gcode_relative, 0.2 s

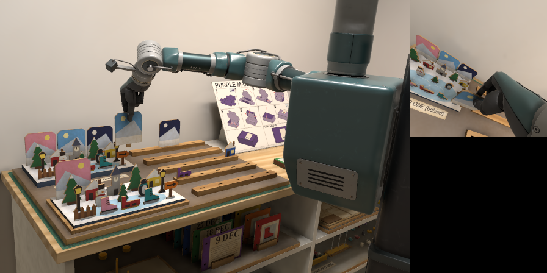R 710 -130 997, 4 -1 -100, 90 -44 4, 0, tips 15 38 124, 16 52 125, 7 44 64, -10 42 57, -22 41 52. Base. Camera -129 763 1280, 51 -82 -27, -84 -54 6

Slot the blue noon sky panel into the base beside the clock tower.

G91 G1 X-20.8 Y40.5 Z-5.3 A0.0 B0.3 C-0.5 S0.0
